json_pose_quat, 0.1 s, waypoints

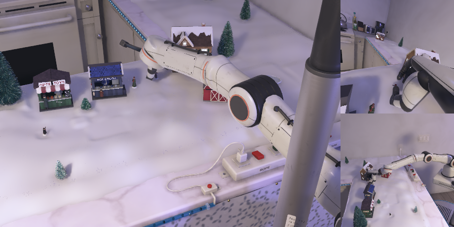R 686 712 35, 29 32 -90, 96 -9 28, 12, tips 24 43 155, 25 90 156, 9 61 106, -14 57 94, -30 56 85. Camera -581 173 824, 76 29 -58, 36 -93 0
{"arm": {"position": [0.686, 0.712, 0.035], "rotation": [0.016, -0.705, -0.674, -0.221], "gripper": 0.012, "thumb": [0.024, 0.043, 0.155], "index": [0.025, 0.090, 0.156], "middle": [0.009, 0.061, 0.106], "ring": [-0.014, 0.057, 0.094], "little": [-0.030, 0.056, 0.085]}}

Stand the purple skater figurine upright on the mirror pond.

{"arm": {"position": [0.692, 0.715, 0.011], "rotation": [0.016, -0.704, -0.674, -0.225], "thumb": [0.024, 0.043, 0.154], "index": [0.024, 0.090, 0.156], "middle": [0.009, 0.062, 0.105]}}
